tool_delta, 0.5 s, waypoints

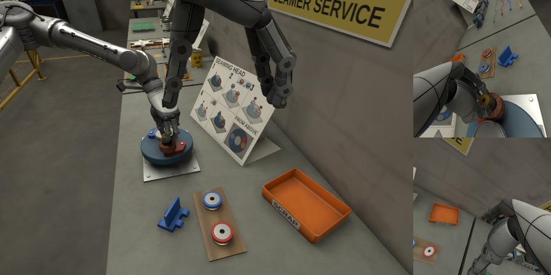R 14 124 255, 0 100 0, 100 0 8, 104, tips 9 -10 133, 25 112 135, 7 113 135, -11 113 131. L -145 452 620, -2 100 1, -69 -2 72, 21, tips 15 -31 134, 26 -69 135, 6 -68 136, -11 -45 61. Camera 1457, -1 60 80, 100 2 0

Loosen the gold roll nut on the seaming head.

R500501500500500500500 L500501500502500422485t501480494i498510497m500512496r500500500
